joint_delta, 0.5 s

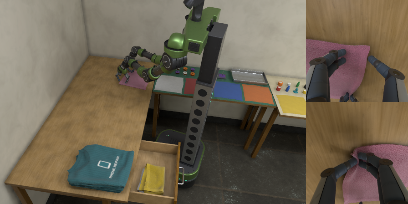R joints 14 25 69 21 -64 148, 647 -328 776, -9 3 -100, -96 -25 8, 1, tips 0 -8 141, 12 10 144, -12 10 144. L joints -37 38 48 -31 -59 -127, 635 -130 795, 0 0 -100, 99 12 0, 52, tips 0 36 145, 12 -34 147, -12 -34 147. Torso joints 608. Base. Camera -242 1482 2113, 25 -72 -65, -93 -37 5

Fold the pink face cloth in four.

R500500497501502499499t500514493i500488495m500488495 L507571341470583543499t500498500i500501500m500501500
